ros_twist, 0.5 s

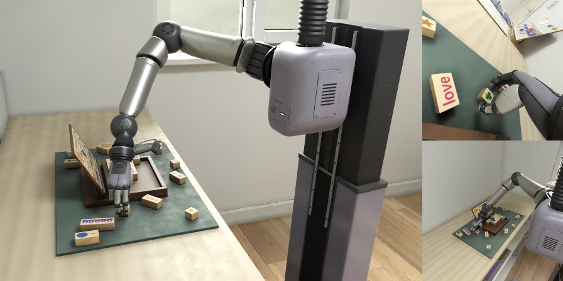R 501 -93 35, 0 0 -100, 43 90 0, 37, tips 13 15 105, 20 64 105, 5 64 105, -8 34 55. Base. Camera 702 812 580, -41 -84 -37, -90 43 3

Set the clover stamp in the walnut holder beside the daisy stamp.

twist: {linear: {x: -0.002, y: -0.001, z: -0.001}, angular: {x: 0.00, y: 0.00, z: 0.00}}
gripper: {position: 0.027}
thumb: {thumb_x: -0.002, thumb_y: 0.011, thumb_z: 0.000}
index: {index_x: 0.000, index_y: -0.009, index_z: 0.000}
middle: {middle_x: 0.000, middle_y: -0.011, middle_z: 0.000}
ring: {ring_x: 0.000, ring_y: 0.000, ring_z: 0.000}
cmd_vel: {linear: {x: 0.000, y: 0.000}, angular: {z: 0.000}}
